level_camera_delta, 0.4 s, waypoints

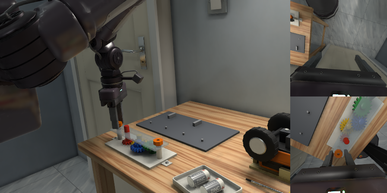R -118 314 825, 1 100 0, -25 0 -97, 36. L -278 81 1152, 0 100 0, -76 0 65, 110. Base. Camera 373, -3 28 96, 100 9 0

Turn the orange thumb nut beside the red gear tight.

R500500501500396501500 L500500500500500500500 B500500500
